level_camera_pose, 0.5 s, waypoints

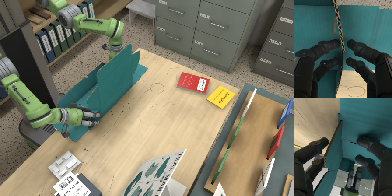R -228 896 631, 58 67 47, -79 31 53, 47, tips 19 -31 147, 18 31 146, -18 31 146, -18 -31 147. L -125 887 901, 3 100 -2, 56 0 83, 11, tips 18 14 146, 18 -13 146, -18 -14 145, -18 14 145. Base. Camera 934, 1 77 64, 100 -1 0
R443724408558567547421531553047t500500500i500500500m500500500r500500500 L469722475503600498556500583011t500500500i500500500m500500500r500500500 B500500500

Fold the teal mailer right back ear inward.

R443726408557567547421531553056i500508501m500501500r500503499 L468722475503600498556500583000t500492501i500505501m500505501r500495501
